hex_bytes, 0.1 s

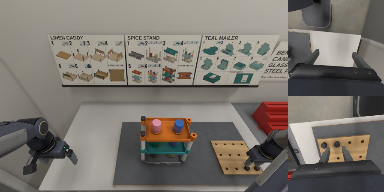R 550 710 286, 0 100 0, -100 0 0, 40. L -348 570 242, 0 100 0, -100 0 0, 110. Base. Head 0 41. Camera 788, 0 66 75, 100 0 0

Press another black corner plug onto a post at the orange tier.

800800800800800800A39800800800800800800000800800800800800
